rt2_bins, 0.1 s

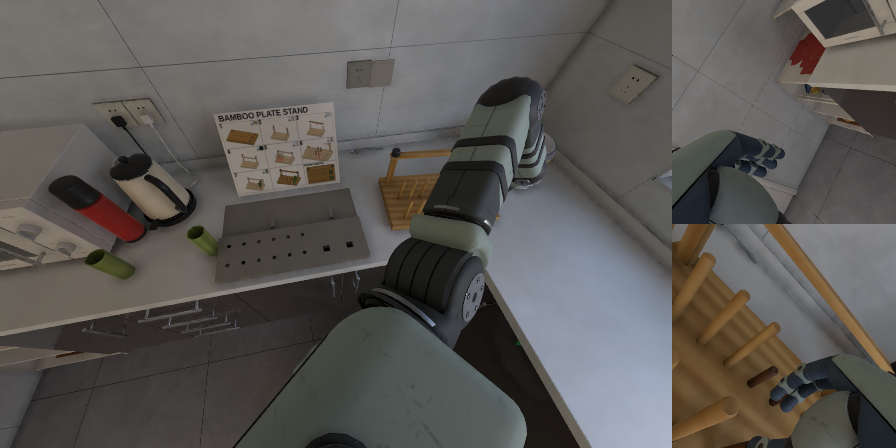R 130 -712 909, 0 0 -100, 62 -79 0, 33, tips 13 16 104, 20 62 105, 5 62 105, -8 34 55. L 411 455 1155, 0 0 -100, -82 -58 -1, 81, tips 13 10 103, 18 -89 104, 3 -89 105, -11 -90 102. Base. Head -48 56. Camera 100 -54 1501, 37 -41 -83, -74 -67 0

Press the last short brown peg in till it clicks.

0 128 128 125 128 128 128 150 128 128 128 128 128 128 128 128 128 128 128 128 128 128 128 128 128 128 0 128 128 128 128 128 128 128 128 128 128 128 128 128 128 128 128 128
